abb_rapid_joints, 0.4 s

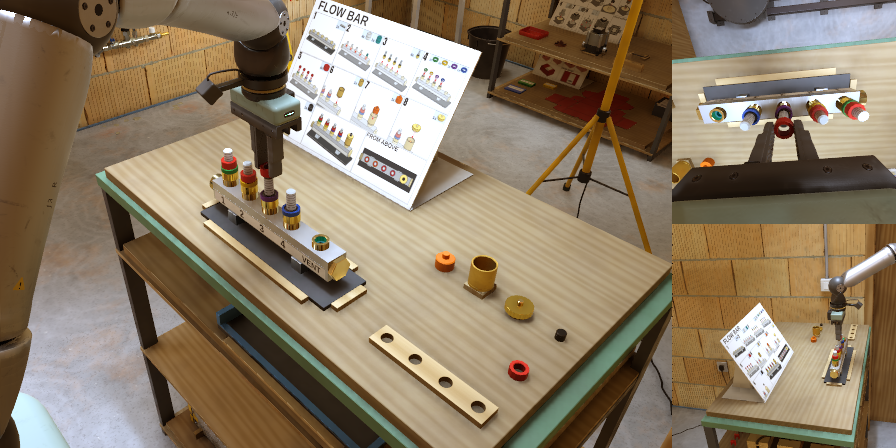R joints -25 31 2 83 -1 65 25, 556 248 179, 0 0 -100, -2 100 0, 25. Torso joints 543. Base. Camera 83 -424 668, 54 59 -59, 74 -67 2
MoveAbsJ [-24.6,31.3,1.6,83.4,-0.9,65.3,25.4], vmax, fine, tool0;
g_MoveTo 24.7;
Set_torso [542.7];
Set_base [0.0,0.0,0.0];

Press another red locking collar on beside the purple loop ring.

MoveAbsJ [-24.5,32.2,1.6,84.9,-1.0,62.8,25.4], vmax, fine, tool0;
g_MoveTo 0.0;
Set_base [0.0,0.1,0.0];
